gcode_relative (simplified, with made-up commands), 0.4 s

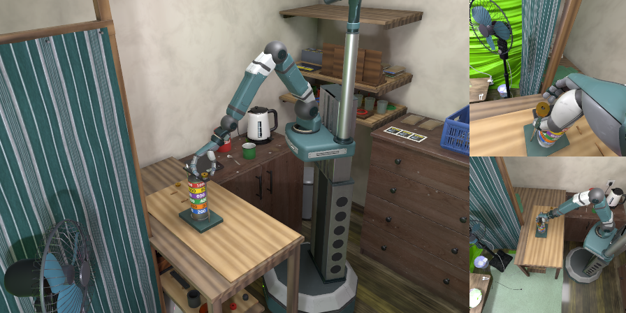R 584 234 285, 8 44 -89, 99 -17 0, 47, tips 15 16 124, 24 78 125, 7 77 125. Base. Camera 659 1692 1116, -13 -88 -46, -98 17 -5

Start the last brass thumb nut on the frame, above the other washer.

G91 G1 X1.3 Y-44.8 Z24.5 A-0.6 B-0.1 C-3.5 S47.0
